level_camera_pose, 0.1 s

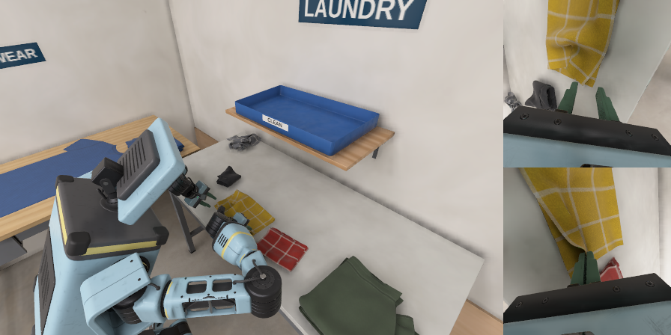R -62 836 690, 47 74 49, 62 -67 41, 2. L -240 809 842, 46 82 34, -63 57 -52, 35. Base. Camera 860, -3 59 80, 100 6 0
R484709422547574549562433541002 L440702461546582534437557448035 B500500500

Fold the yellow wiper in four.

R484709423547574548562434541000 L439703463549582530438557446035
